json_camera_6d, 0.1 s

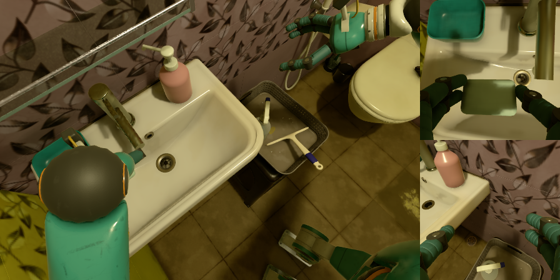R 190 -219 514, -76 0 65, 28 -90 33, 93, tips 0 -56 146, 12 55 147, -12 54 147. L -192 65 430, -32 10 94, 76 -56 32, 64, tips 0 41 145, 12 -37 147, -12 -43 147. Camera 1360, -3 -36 -93
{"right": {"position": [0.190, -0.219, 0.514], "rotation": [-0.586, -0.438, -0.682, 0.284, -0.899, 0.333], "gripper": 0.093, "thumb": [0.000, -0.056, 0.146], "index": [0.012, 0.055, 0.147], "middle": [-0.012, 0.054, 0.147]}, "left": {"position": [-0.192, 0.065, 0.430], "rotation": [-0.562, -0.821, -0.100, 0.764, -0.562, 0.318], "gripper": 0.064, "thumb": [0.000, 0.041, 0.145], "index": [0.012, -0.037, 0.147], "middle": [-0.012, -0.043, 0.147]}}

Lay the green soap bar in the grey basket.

{"right": {"position": [0.191, -0.219, 0.514], "rotation": [-0.585, -0.438, -0.682, 0.284, -0.899, 0.333], "gripper": 0.093, "thumb": [0.000, -0.056, 0.146], "index": [0.012, 0.055, 0.147], "middle": [-0.012, 0.055, 0.147]}, "left": {"position": [-0.135, 0.060, 0.429], "rotation": [-0.505, -0.862, -0.053, 0.822, -0.498, 0.275], "gripper": 0.049, "thumb": [0.000, 0.026, 0.144], "index": [0.012, -0.028, 0.146], "middle": [-0.012, -0.028, 0.146]}}
